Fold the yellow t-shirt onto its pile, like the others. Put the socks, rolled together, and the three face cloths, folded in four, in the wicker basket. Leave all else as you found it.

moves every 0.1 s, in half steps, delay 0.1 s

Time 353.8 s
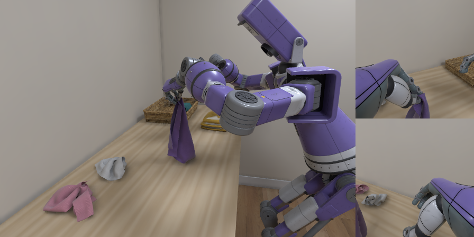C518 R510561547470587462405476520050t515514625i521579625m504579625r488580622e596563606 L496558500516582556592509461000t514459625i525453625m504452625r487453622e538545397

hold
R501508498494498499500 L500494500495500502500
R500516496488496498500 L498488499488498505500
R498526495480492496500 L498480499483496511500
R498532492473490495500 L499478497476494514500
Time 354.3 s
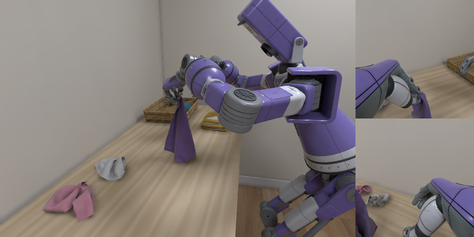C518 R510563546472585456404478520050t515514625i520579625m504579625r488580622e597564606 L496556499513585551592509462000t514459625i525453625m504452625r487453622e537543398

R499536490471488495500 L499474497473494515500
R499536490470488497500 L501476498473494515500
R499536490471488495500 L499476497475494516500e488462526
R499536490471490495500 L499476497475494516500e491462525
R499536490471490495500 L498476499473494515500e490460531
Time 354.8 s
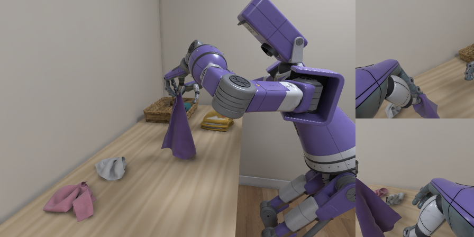C518 R510572543481572433402487514050t515514625i520579625m504579625r488580622e603571606 L495550498498595532592513464000t514459625i525453625m504452625r487453622e534536403

R499538490471488495500 L500478500473494515500
R498534492471488495500 L500476500473496515500
R499536490471490495500 L499478497473494515500
R499536490471490495500 L499478497473494515500
R499536490471488495500 L498478499475494516500
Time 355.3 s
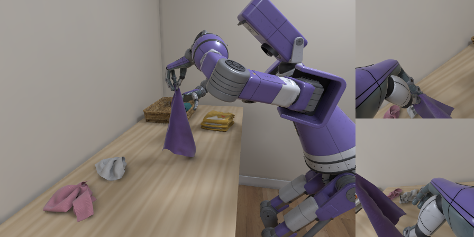C518 R510581540492552415400494506050t515514625i520579625m504579625r488580622e606579603 L495545496484598508592518466000t514458625i525453625m504452625r487453622e532526411

R498538487470488497500 L498478499473494515500
R499538486471488495500 L498478499473494515500
R498538487471490495500 L500478500473494515500
R498538487471490495500 L499478497475494516500
R499530490477492496500 L499482497480496512500
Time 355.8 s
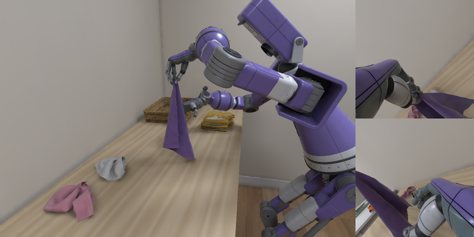C518 R509589536503527404400499497050t515514625i520579625m504579625r488580622e605591596 L494539495471594484591522466000t514458625i525453625m504452625r487453622e531518420

R500522491483492498500 L498486499485496507500
R500510496 L500494500491498504500
hold
R500500500
hold
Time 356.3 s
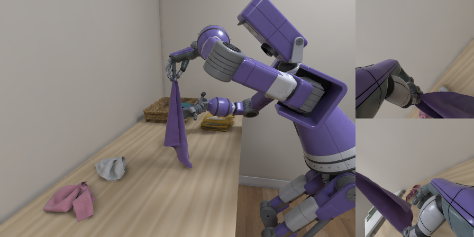C518 R510593535507517402400499493050t515514625i520579625m504579625r488580622e604596590 L493536495466591475591524465000t514458625i525453625m504452625r487453622e531515424

hold
hold
hold
hold
hold
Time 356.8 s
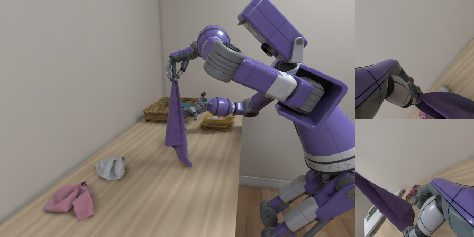C518 R510593535507518402400499493050t515514625i520579625m504579625r488580622e604596590 L493536495466591475591524465000t514458625i525453625m504452625r487453622e531515424

hold
hold
hold
hold
R500500500498500499500
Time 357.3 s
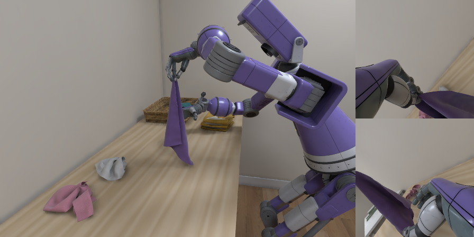C518 R510593535507518402400499493050t515514625i520579625m504579625r488580622e604596590 L493536495466591475591524465000t514458625i525453625m504452625r487453622e531515424

hold
hold
hold
hold
hold
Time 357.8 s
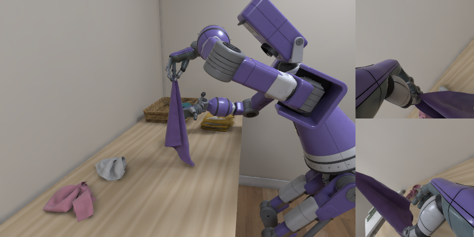C518 R510593535507517402400500493050t515514625i520579625m504579625r488580622e604597590 L493536495466591475591524465000t514458625i525453625m504452625r487453622e531515424

hold
hold
hold
hold
hold
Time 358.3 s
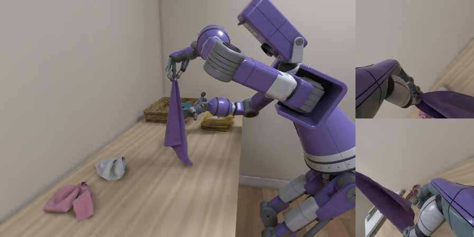C518 R510593535507517402400500493050t515514625i520579625m504579625r488580622e604597590 L493536495466591475591524465000t514458625i525453625m504452625r487453622e531515424

hold
hold
hold
hold
hold
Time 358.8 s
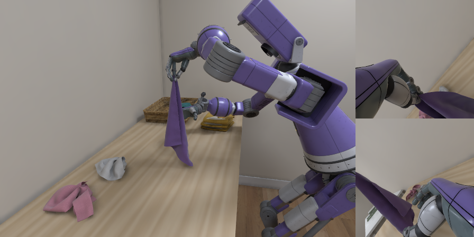C518 R510593535507517402400500493050t515514625i520579625m504579625r488580622e604597590 L493536495466591475591524465000t514458625i525453625m504452625r487453622e531515424

hold
hold
hold
hold
hold
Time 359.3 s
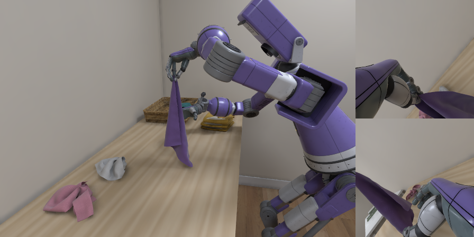C518 R510593535507517402400500493050t515514625i520579625m504579625r488580622e604597590 L493536495466591475591524465000t514458625i525453625m504452625r487453622e531515424

hold
hold
hold
hold
hold
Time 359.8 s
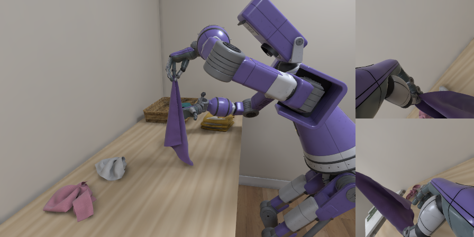C518 R510593535507517402400500493050t515514625i520579625m504579625r488580622e604597590 L493536495466591475591524465000t514458625i525453625m504452625r487453622e531515424

hold
hold
hold
R500500500502506501500
R501500498503514499500
R504498497503522499500e534490521
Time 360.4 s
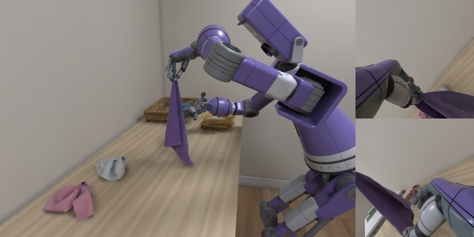C518 R509593535506517402400500494050t515514625i520579625m504579625r488580622e604597590 L493536495466591475591524465000t514458625i525453625m504452625r487453622e531515424

R505498498503528499500
R504496497503532499500
R503496495504532497500
R503496495503528499500
R504498493503526499500e517482519
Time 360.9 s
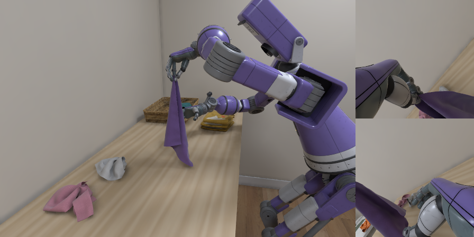C518 R509592534482521404402501519050t515514625i520579625m504579625r488580622e613592597 L494536495466591475591524465000t514458625i525453625m504452625r487453622e531515424

R502496488501526498500e518518492 Le504494497
R501494485500528500500
R499496486503532499500
R495500488503534499500
R492498486503534499500
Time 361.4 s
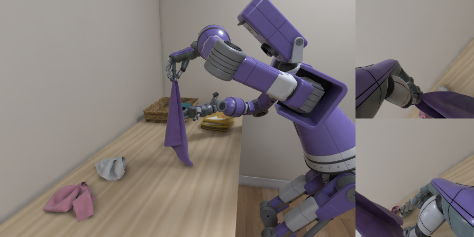C518 R509591531459522412409501542050t515514625i520579625m504579625r488580622e618600591 L494536495467591475591524465000t514458625i525453625m504452625r487453622e532514424

R490500481503532499500
R488500473504532497500
R483500464504532497500
R477500458503524499500
R470502454503514499500e467518427
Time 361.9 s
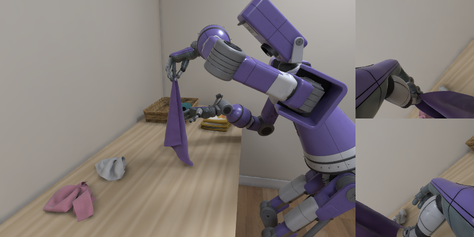C518 R506591526436525428425500566051t515514625i520579625m504579625r488580622e617617564 L494536495467591475591524465000t514458625i525453625m504452625r487453622e532514424

R464508453501508498500e461504463
R462512457e460496485
R466514466500500500500e466494495
R475510475e476494498
R484508484e484496500
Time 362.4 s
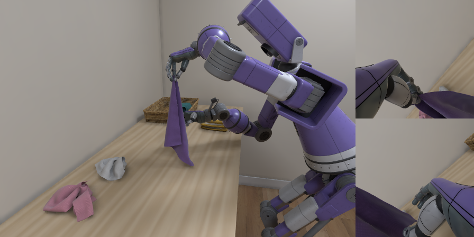C518 R497593515431526433430500572051t515514625i520579625m504579625r488580622e608619554 L493536495467591475591524465000t514458625i525453625m504452625r487453622e532514424

hold
hold
hold
hold
hold
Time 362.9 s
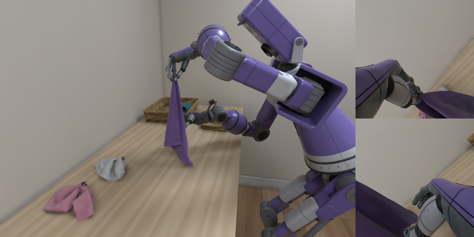C518 R495594513431526432430500571051t515514625i520579625m504579625r488580622e606618554 L493536495466591475591524465000t514458625i525453625m504452625r487453622e532514424

Rt500503500i501498500m500498500r500498500
Rt500506500i501495500m500495500r500495500
Ri500495500r500495500
Rt500505500i500495500m500495500r500495500
Rt500504500i500495500m500495500r500495500
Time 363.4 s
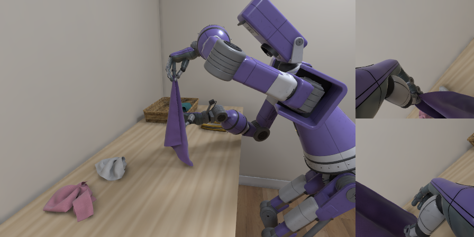C518 R495594513431526432430500571042t515518625i521575625m504575625r488576622e606618554 L493536495466591475591524465000t514458625i525453625m504452625r487453622e532514424

Rt500504500i500495500m500495500r500495500
Rt499504500i500495500m500495500r500495500
Rt499505500i500495500m500495500r500495500
Rt500505500i500495500m500495500r500495500
Rt500505500i500495500m500495500r500495500
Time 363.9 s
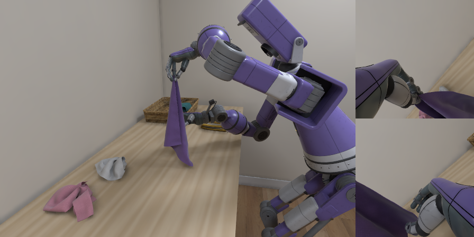C518 R495594513431526432430500571028t515524625i521568625m504568625r488568622e606618554 L493536495466591475591524465000t514458625i525453625m504452625r487453622e532514424

Rt500505500i500495500m500495500r500495500
Rt500505500i500495500m500495500r500495500
Rt500505500i500495500m500495500r500495500
Rt500505500i500495500m500495500r500495500
Rt500505500i500495500m500495500r500494500
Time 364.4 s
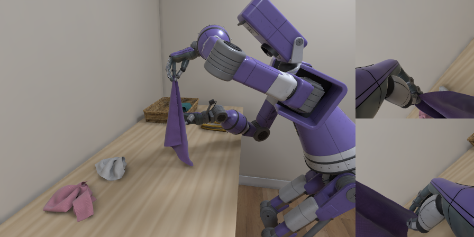C518 R495594513431526432430500571013t515532625i521560626m504560625r488560622e606618554 L493536495466591475591524465000t514458625i525453625m504452625r487453622e532514424

Rt500506500i500494500m500495500r500494500
Rt500506500i500494500m500495500r500494500
Rt500506500i500495500m500495500
Rt500507500i500494499m500495500r500494500
Rt500508499i500493498m500494500
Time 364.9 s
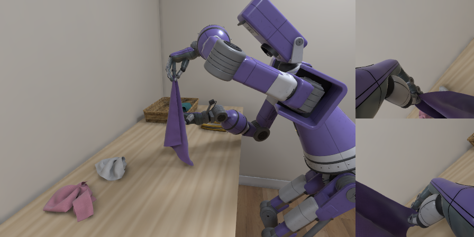C518 R495594513431526432430500571000t515538625i521553626m504553626r488551622e606618554 L493536495466591475591524465000t514458625i525453625m504452625r487453622e532514424

Rt500507498i499494498m501497499
Rt501516494i498489496m501496497
Rt502525490i498485494m501494496
Rt502528489i498484493m501493496
hold
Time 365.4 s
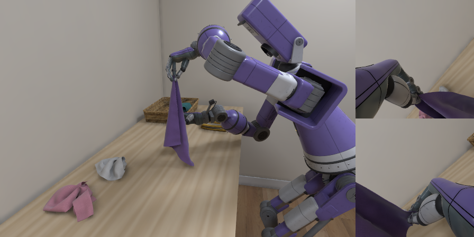C518 R495594513431526432430500571000t515539626i521551626m504550625r488547622e606618554 L493536495466591475591524465000t514458625i525453625m504452625r487453622e532514424

hold
Ri493487494
hold
hold
Ri497485494
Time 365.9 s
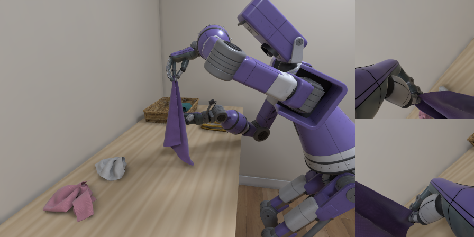C518 R495594513431526432430500571000t514542625i522550626m505550625r488547622e606618554 L493536495466591475591524465000t514458625i525453625m504452625r487453622e532514424

hold
hold
Ri495486494
hold
hold
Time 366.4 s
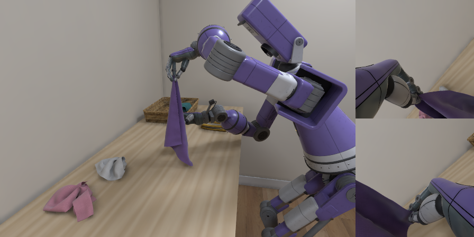C518 R495594513431526432430500571000t515541625i526549625m505551626r488547622e606618554 L493536495466591475591524465000t514458625i525453625m504452625r487453622e532514424

hold
Ri494488495
hold
hold
hold
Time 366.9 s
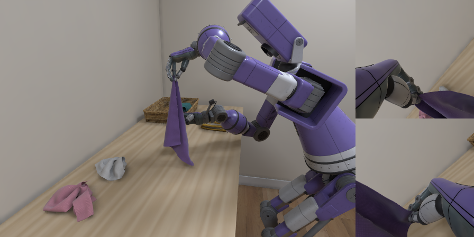C518 R495594513431526432430500571000t515541625i527548625m505551626r488547622e606618554 L493536495466591475591524465000t514458625i525453625m504452625r487453622e532514424

hold
hold
hold
hold
hold
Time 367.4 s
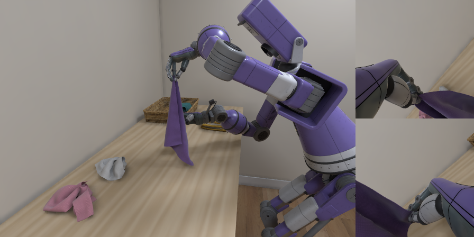C518 R495594513431526432430500571000t515541625i527548625m505551626r488547622e606618554 L493536495466591475591524465000t514458625i525453625m504452625r487453622e532514424

R503494506505500498500 L502500496503500499500
R509488512512498495500 L506500494
R516480520519494490500 L508502490505500498500
R522476526525492488500 L510502490506500497500
R526472528527492488500 L512504486507500495500
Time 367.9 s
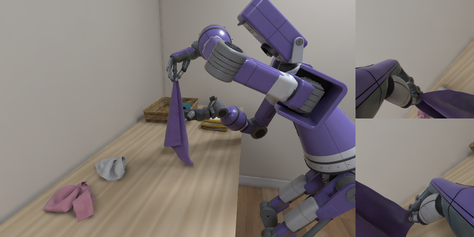C518 R497591517434536434428496569000t515541625i527548625m505551626r488547622e604617559 L495536493467592478591524466000t514458625i525453625m504452625r487453622e532515422

R525472525527492488500 L513506484507500495500
R524470527527492488500 L511506483507498495500
R524468527527492488500e470456554 L510508485507498495500
R526464528528492486500 L512510486505500496500
R526464528528492486500 L512510486506500497500
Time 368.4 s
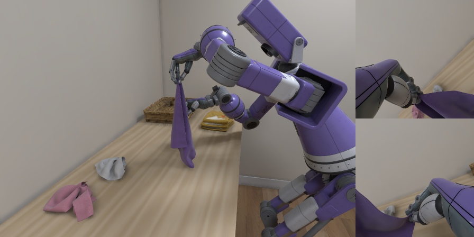C518 R504585524443558441423488562000t515542625i527548625m505551626r488547622e598608573 L498538490471594484592523468000t514458625i525453625m504452625r487453622e533517417

R524464527527492488500 L510512485507500495500
R525464525527492488500 L510514485507500495500
R525462525528492486500 L511516488507500495500
R525460525528492486500 L513516489507498495500
R522460521527492488500 L512516491506498497500
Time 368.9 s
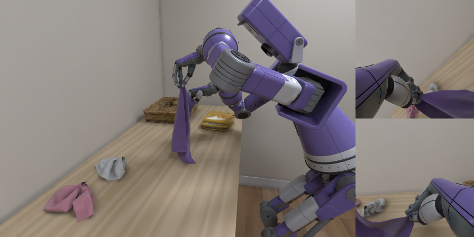C518 R511576531455577455417483553000t515542625i527548625m505551626r488547622e590596583 L501542486475596490593521469000t514458625i525453625m504452625r487453622e534520411

R523458520527492488500 L512518491506500497500
R523458520527492488500e464438519 L512518491507500495500
R523460517528492486500e468428526 L511518492507500495500
R521460516528492486500e471420528 L512518495507500495500
R522460514527492488500e477416526 L515518497507500495500
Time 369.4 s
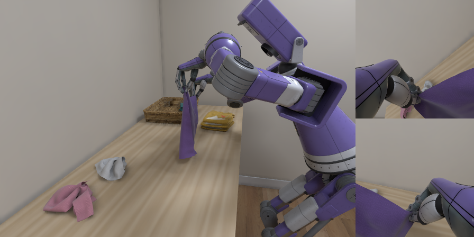C518 R518566537467591474411480542000t515542625i527548625m505551626r488547622e581581589 L504547484478598496594520471000t514458625i525453625m504452625r487453622e535524406

R521462512527492488500e481418522 L515518497506500497500
R521462512527492488500e484418516 L514516499506500497500
R520462509527492488500e486420513 L513516501507498495500
R520464509527492488500e492420511 L515516501507500495500
R517472507522494489500e496432507 L512510502506500497500
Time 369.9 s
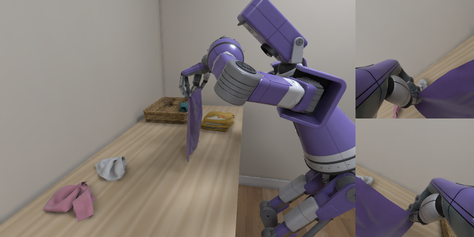C518 R524556541478598496407481531000t514543625i527548625m505552626r488547622e576559594 L508551484482598502595518473000t514458625i525453625m504452625r487453622e536527403

R511480504515496493500e502446508 L508506502
R506490501507498495500 L504504502
L502502501
hold
hold
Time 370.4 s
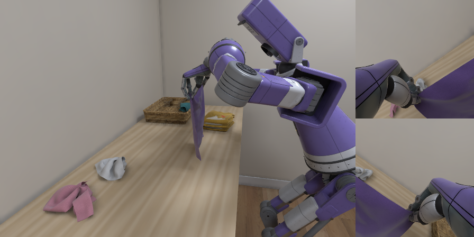C518 R526553542483599505405483527000t514543625i527548625m505552626r488547622e576548595 L510552485483598504595517473000t514458625i525453625m504452625r487453622e537527402

hold
hold
hold
hold
hold
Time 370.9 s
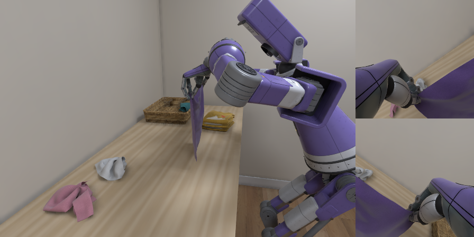C518 R526553542483599504405483527000t514543625i527548625m505552626r488547622e576548595 L510552485483598504595517473000t514458625i525453625m504452625r487453622e537527402

hold
hold
hold
hold
hold
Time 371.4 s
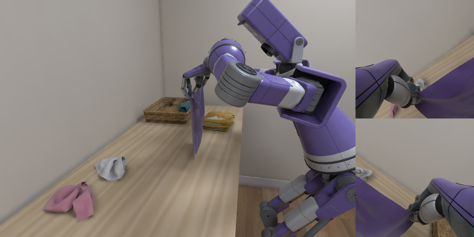C518 R526553542483599504405483527000t514543625i527548625m505552626r488547622e576548595 L510552485483598504595517473000t514458625i525453625m504452625r487453622e537527402

hold
hold
hold
hold
hold
